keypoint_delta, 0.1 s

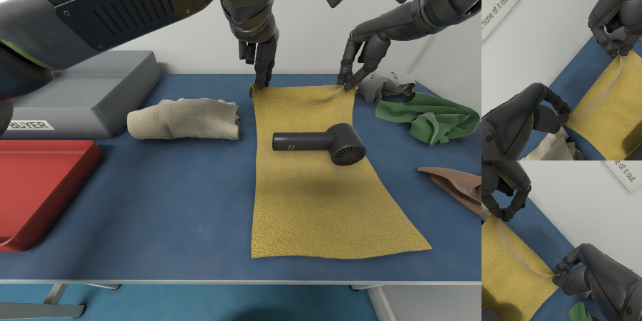R 229 160 369, 0 99 13, -25 -13 96, 0, tips 19 35 124, 25 51 126, 6 48 124, -10 43 56, -22 42 51. L 43 163 371, 0 99 13, -30 12 -95, 0, tips 17 -42 122, 26 -51 126, 8 -51 123, -10 -43 56, -22 -42 51. Base. Head 0 20. Camera 1034, 0 75 66, 100 0 0

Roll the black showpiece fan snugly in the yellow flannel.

R500485480499500504499499504t501535483i492480490m498487491r499500500l500500500 L499486481500499503500498503t502472486i492520490m497511494r500500500l501501501 B500500500
